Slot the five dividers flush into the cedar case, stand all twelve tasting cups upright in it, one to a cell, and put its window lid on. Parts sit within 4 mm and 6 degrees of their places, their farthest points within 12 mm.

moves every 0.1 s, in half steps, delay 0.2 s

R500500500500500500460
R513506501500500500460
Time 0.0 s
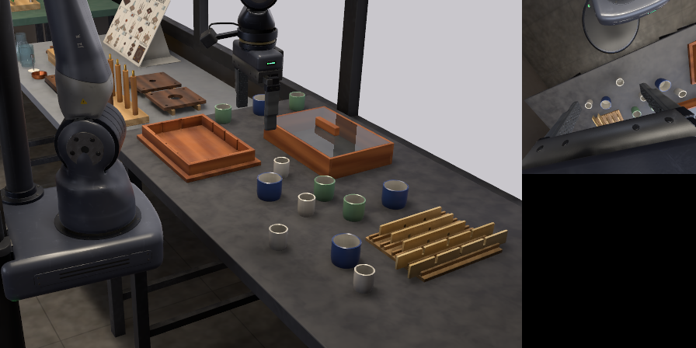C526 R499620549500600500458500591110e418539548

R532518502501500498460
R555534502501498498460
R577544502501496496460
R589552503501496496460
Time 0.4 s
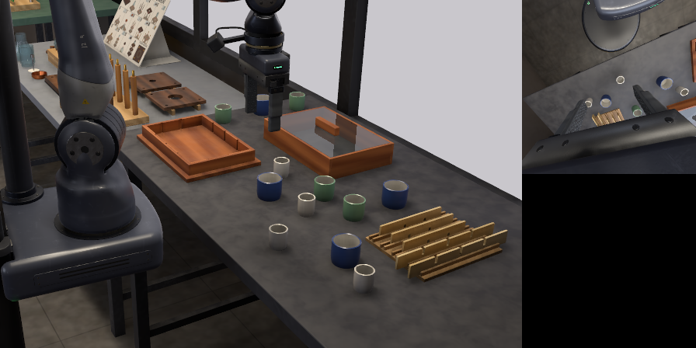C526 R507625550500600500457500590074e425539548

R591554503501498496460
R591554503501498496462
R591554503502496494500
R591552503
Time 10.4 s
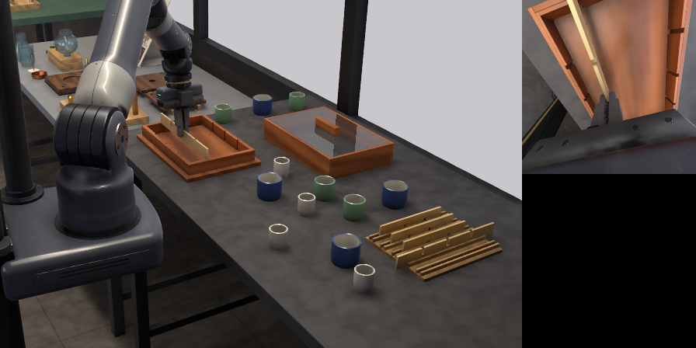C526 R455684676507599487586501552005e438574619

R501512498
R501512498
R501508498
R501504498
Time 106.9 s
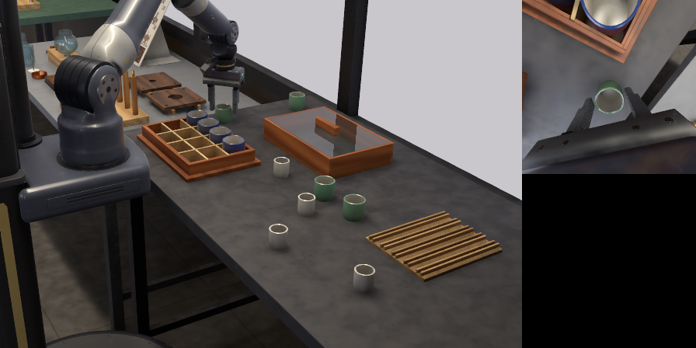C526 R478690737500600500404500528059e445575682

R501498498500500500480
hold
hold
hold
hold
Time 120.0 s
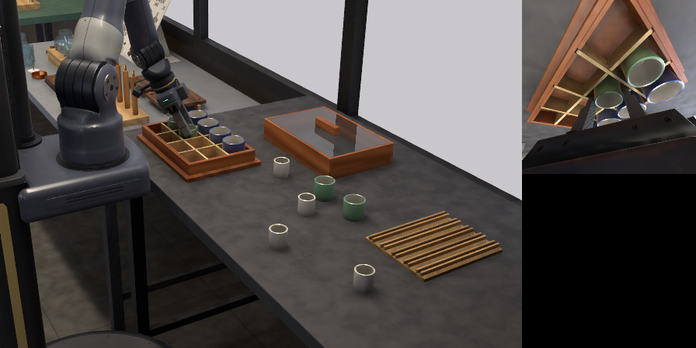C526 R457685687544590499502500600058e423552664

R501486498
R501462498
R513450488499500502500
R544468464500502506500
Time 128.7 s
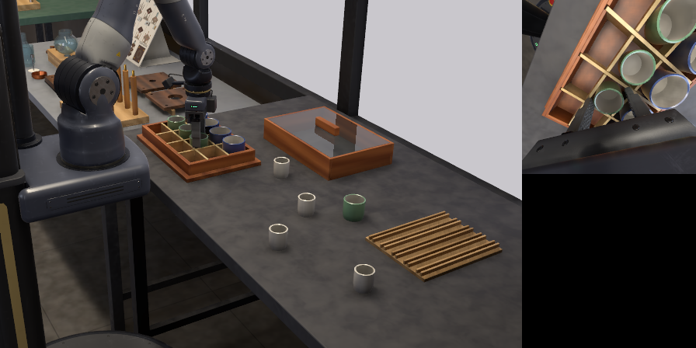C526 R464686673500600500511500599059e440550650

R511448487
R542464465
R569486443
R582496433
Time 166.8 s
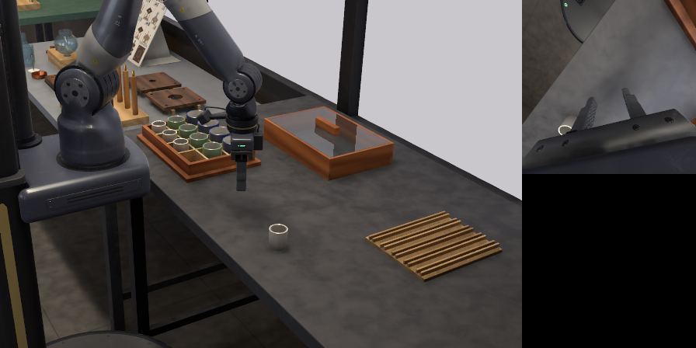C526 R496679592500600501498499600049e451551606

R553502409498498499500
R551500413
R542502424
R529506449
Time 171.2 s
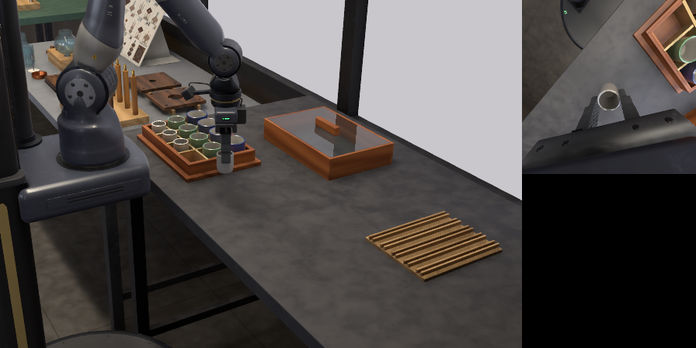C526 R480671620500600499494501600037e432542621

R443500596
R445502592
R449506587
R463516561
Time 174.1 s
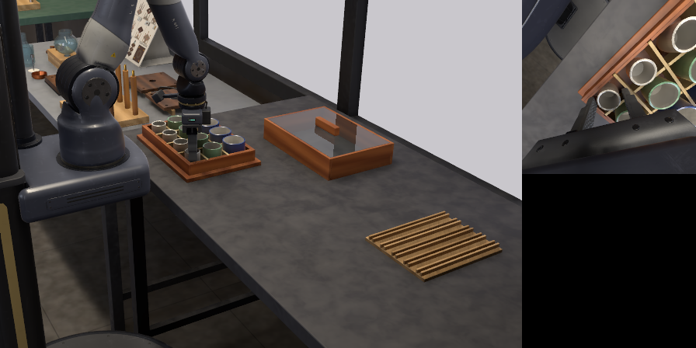C526 R461686651500600500493500600049e441547639

R509438504500502500500
R532432512500510500500
R557444524500520500500
R583470535500530500500
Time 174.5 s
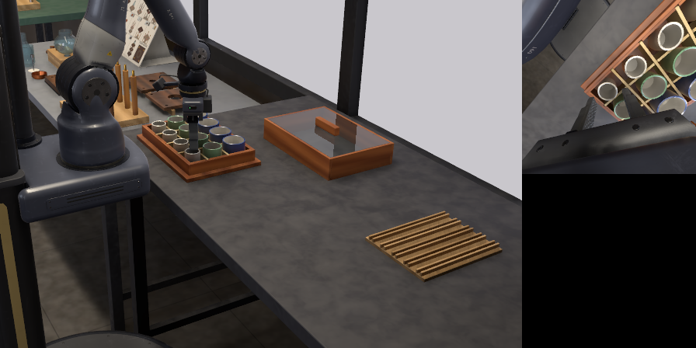C526 R464676653500600500496500600049e430543633

R595494542500536500500
R603502544500538500500
R603500544500536500500
R603500544503536499500
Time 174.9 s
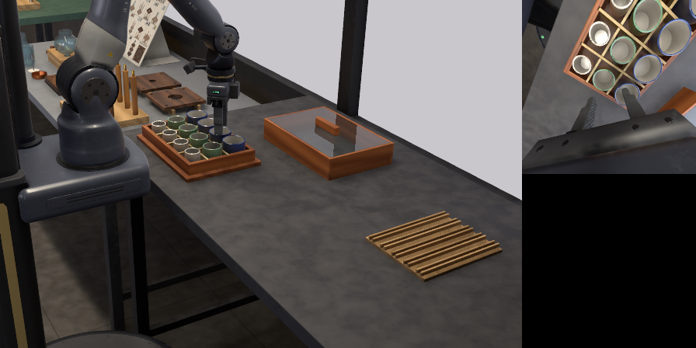C526 R484672661500600499521501598049e439546637

R601500544503538499500
R601500544501538498500
R599500543500536500500
R602500542500536500500
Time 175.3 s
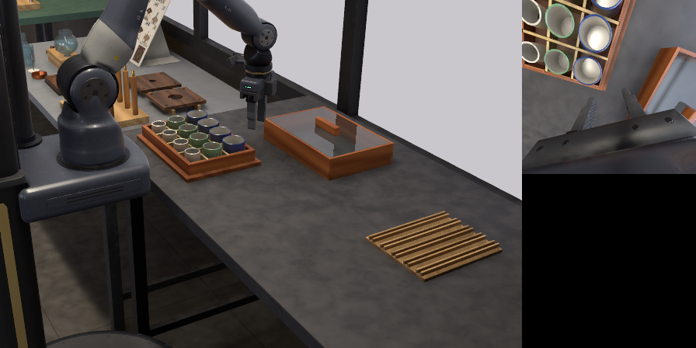C526 R506672671500600500547500588049e453554643

R602500542501536498500
R599498543501536498500
R599498543501536498500
R595500542501534498500
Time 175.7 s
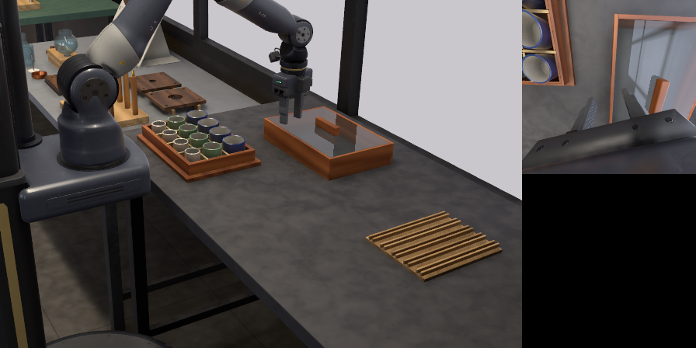C526 R528672680499600500570501572049e466566649

R584500537501530498500
R561498526501522498500
R537496515501514498500
R517496507
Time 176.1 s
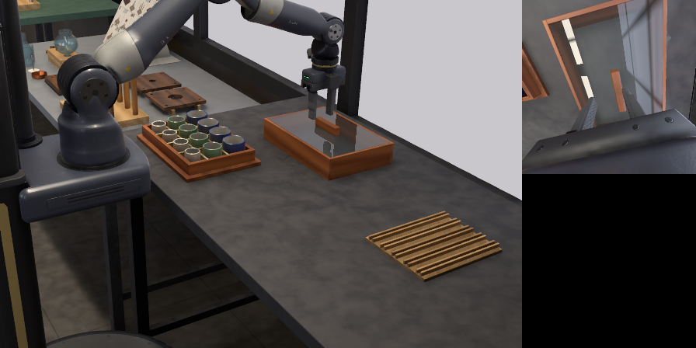C526 R546672688499600499584501555049e477581654

hold
hold
hold
hold
R499504497500500500481
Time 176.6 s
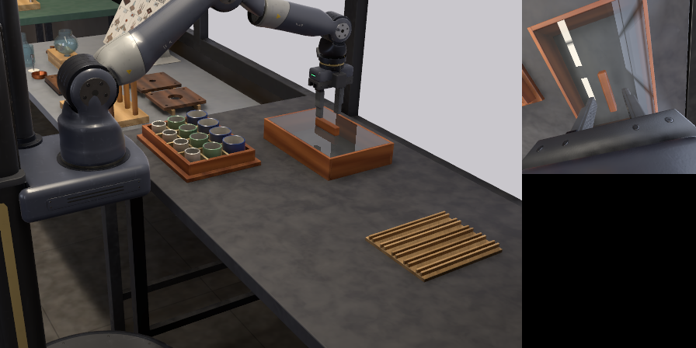C526 R548672689500600500585500553049e478583654

R498520495
R497536492
R498540495
R499530497
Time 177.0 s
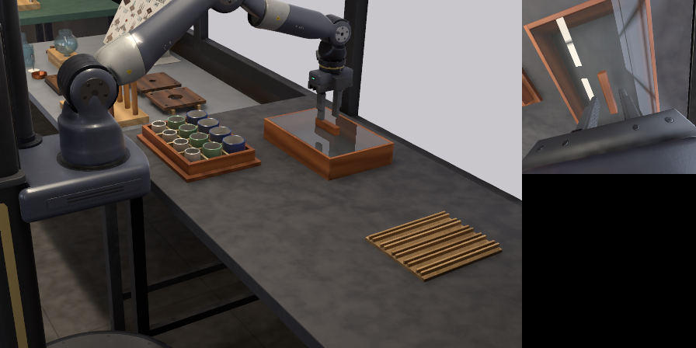C526 R548676688500600500585500553030e479584655

R499518497
R499508497
hold
hold
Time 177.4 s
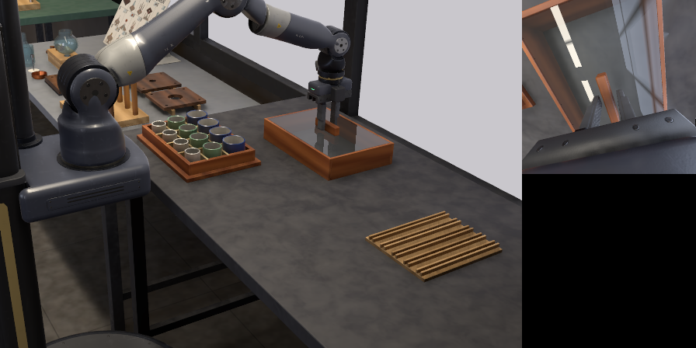C526 R548681688500600500585500553030e480587655

R498498499500500500470
hold
hold
hold
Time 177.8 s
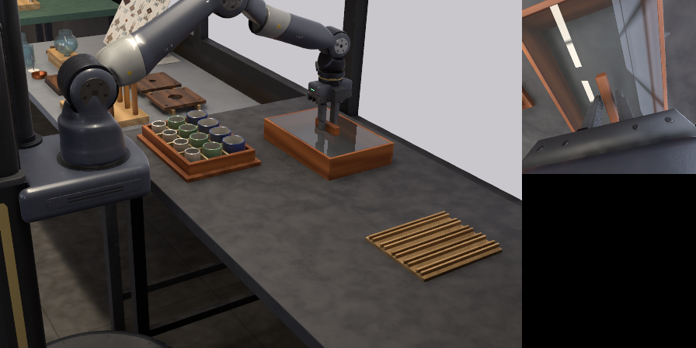C526 R548681688500600499585501552016e480587655

R499496497
R499474497
R498446499
R492418499
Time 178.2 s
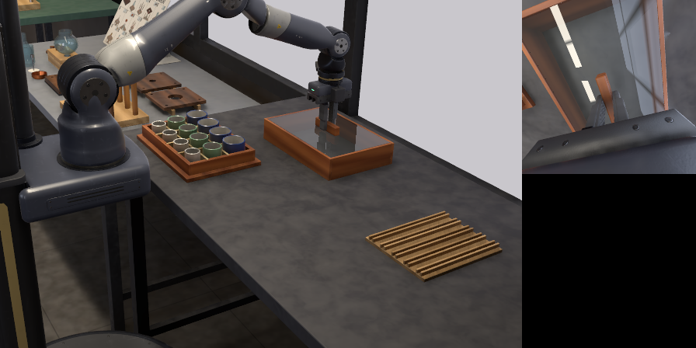C526 R548680688499600499585501552016e479586655

R480406496
R455414495
R428436493
R409462492
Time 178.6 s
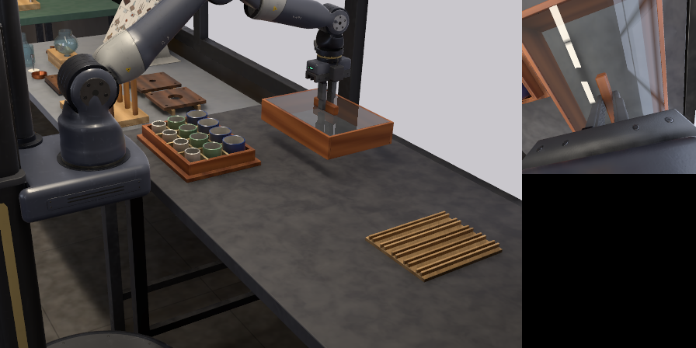C526 R541661687500600500585500553016e473575652

R400482491
R397492490
R397496490
R395496489
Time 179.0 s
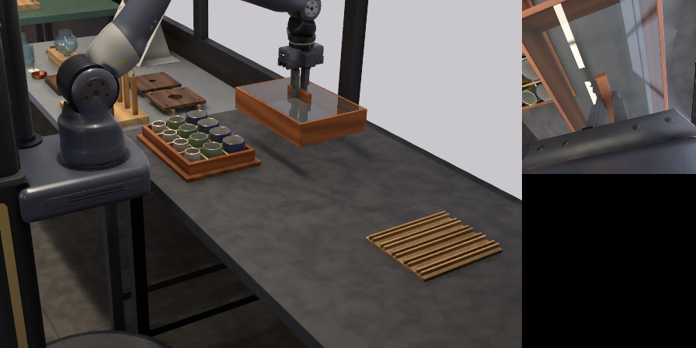C526 R520658686500600500585500552016e458560649

R395496489502502501500
R397494490
R395494489
R397496490
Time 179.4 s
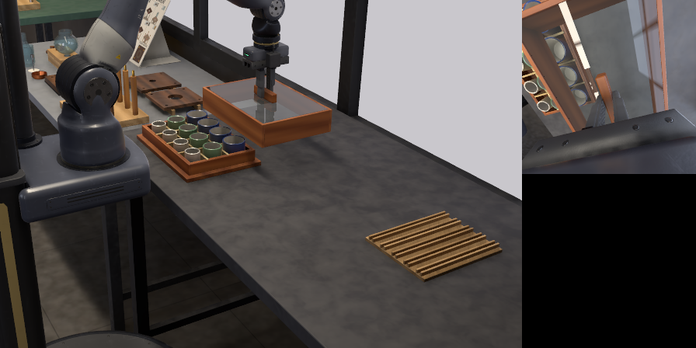C526 R500658684501600501586499552016e444550645

R397496490
R397496490
R397496490
R407512490
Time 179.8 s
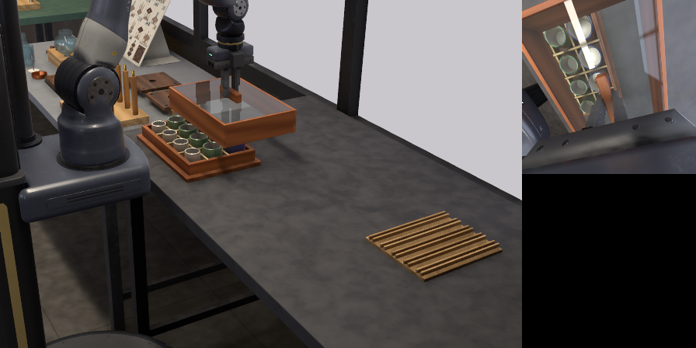C526 R475658682501600500586499552016e431544640

R424530492
R453538494
R479534498
R494520498
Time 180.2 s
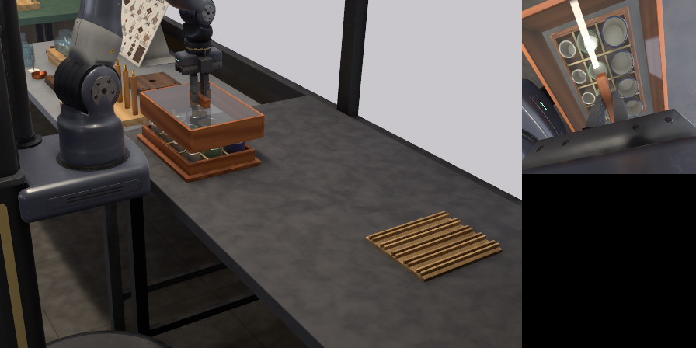C526 R462664681501600500586499552016e425543639

hold
R501498498
hold
hold
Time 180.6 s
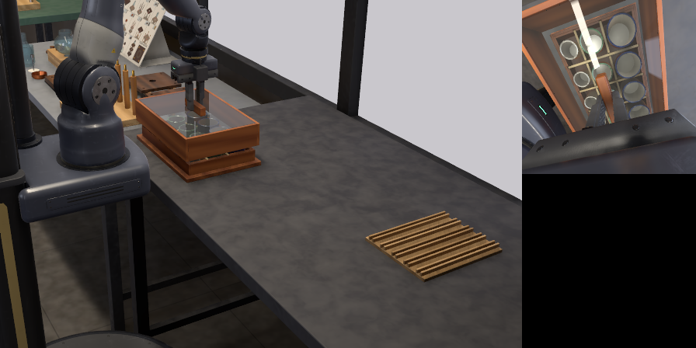C526 R461667681500600500586500552016e426543641

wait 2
R501498498
R503506499
R503514499498500499500
R503520499
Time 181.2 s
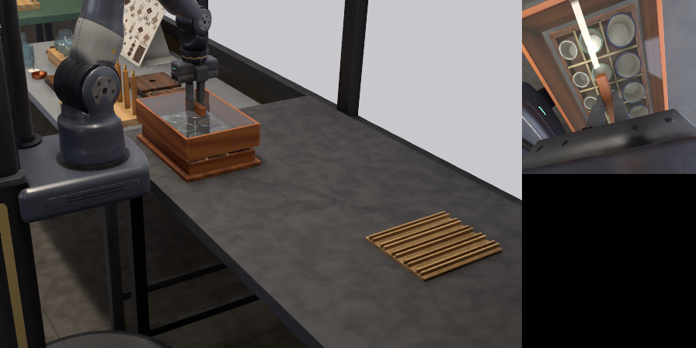C526 R461668681500600500586500552016e427544641

R501518498
R501510498
hold
hold
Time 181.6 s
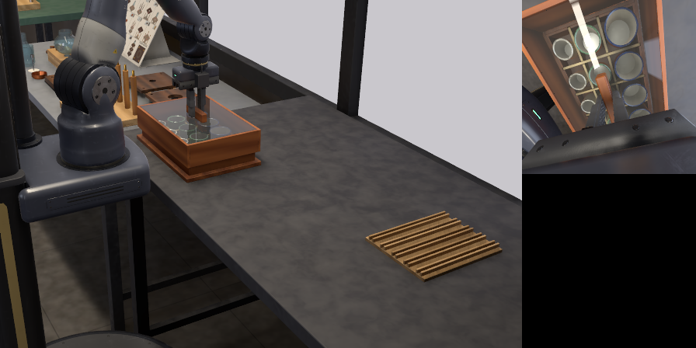C526 R462672681500600499586500552016e429545644

R499496497
R499510497
R499526497
R499532497
R499526497
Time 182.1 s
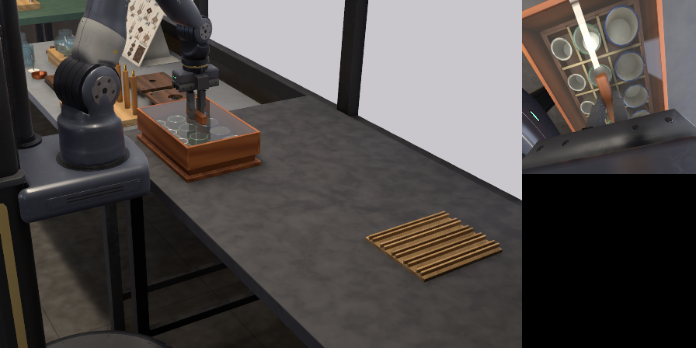C526 R462676681500600499586500552016e431546647

R499514497
hold
hold
R501508498500500500524
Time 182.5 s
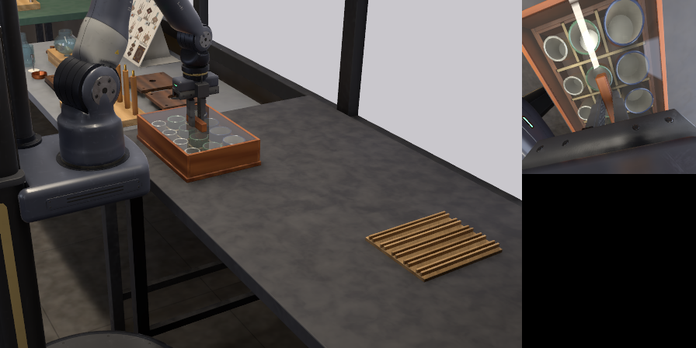C526 R462678681500600499586500552016e433547649

R501504498
hold
R499496497
R499486497
R498460499
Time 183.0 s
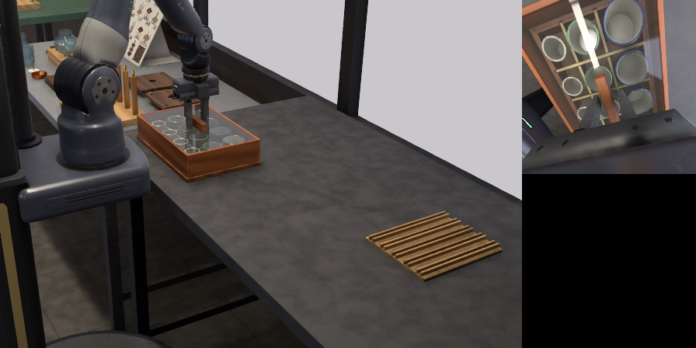C526 R462679681500600499586500552040e433548649

R500438500
R501428498
R501430498
R501438498
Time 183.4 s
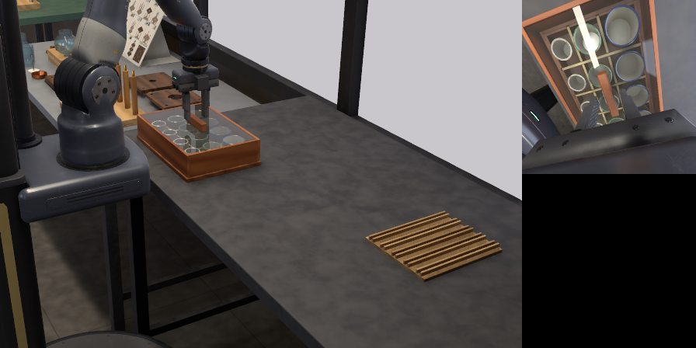C526 R462669681500600499586500552040e427544641

R501448498
R501462498
R498478499
R500490500
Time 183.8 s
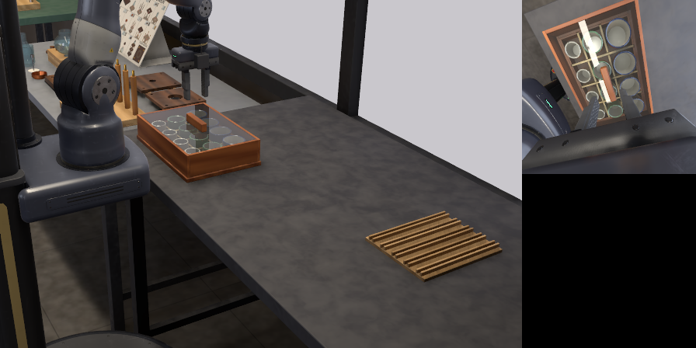C526 R462657681500600499586500552040e421541634

hold
R501500498
hold
hold
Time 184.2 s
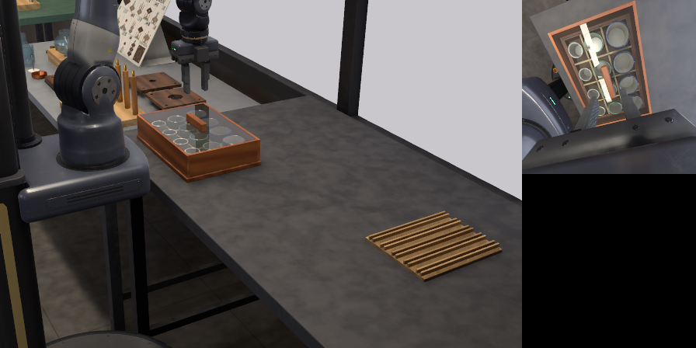C526 R462655681500600499586500552040e420541634

hold
hold
hold
hold
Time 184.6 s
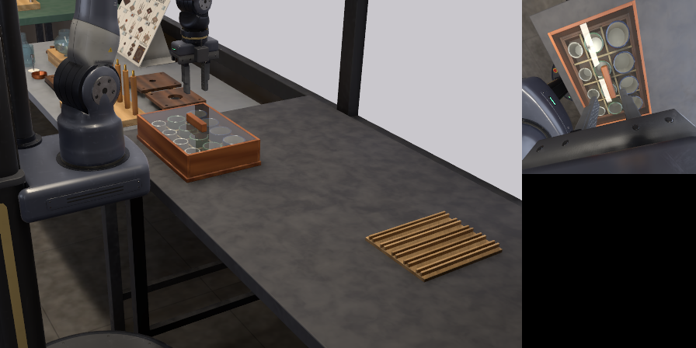C526 R462655681500600499586500552040e420541634

hold
hold
hold
hold
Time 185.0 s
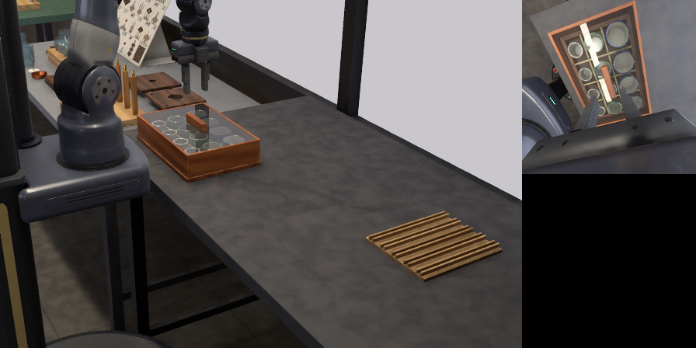C526 R462655681500600499586500552040e420541634

done
